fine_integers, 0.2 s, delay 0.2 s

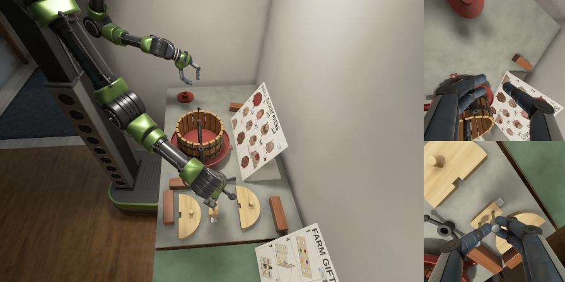R 523 -462 121, -5 -7 -100, -50 -86 8, 5, tips 0 -12 144, 12 10 146, -12 9 146. L 393 164 240, 42 -7 -91, 86 36 37, 28, tips 0 23 145, 12 -22 146, -12 -22 146. Base. Camera 521 -830 950, -2 63 -78, 100 4 1
52310,-46201,12085,29580,-7891,-394,453,0,-1240,14352,1151,969,14604,-1152,877,14569,39322,16440,24013,15602,22436,2537,2767,0,2286,14545,1151,-2211,14629,-1151,-2172,14641,0,0,0

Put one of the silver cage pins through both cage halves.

52340,-46137,17268,29592,-7897,-407,0,0,1615,12684,1151,-1507,13211,-1151,-1523,13206,39311,16463,24002,15622,22407,2554,2761,0,2238,14482,1151,-2222,14623,-1151,-2203,14619,0,1,0
